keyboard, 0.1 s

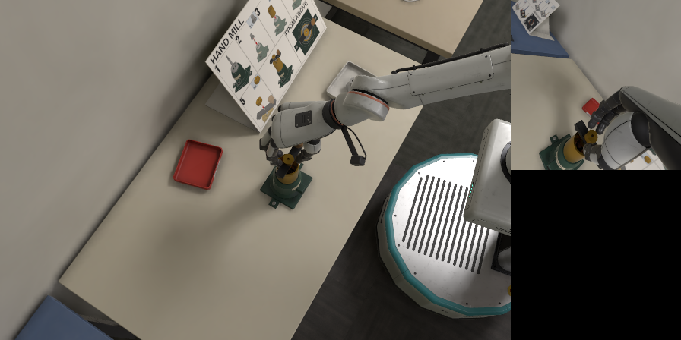R 45 1121 455, -7 100 -3, -100 -7 4, 30, tips 21 41 176, 34 92 179, 9 91 178, -14 60 82, -31 58 74. Camera 2119, -3 94 35, 100 3 0

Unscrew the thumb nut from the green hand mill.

> x1 index 0 -1 -1 ring 0 -1 5 little -1 1 -1
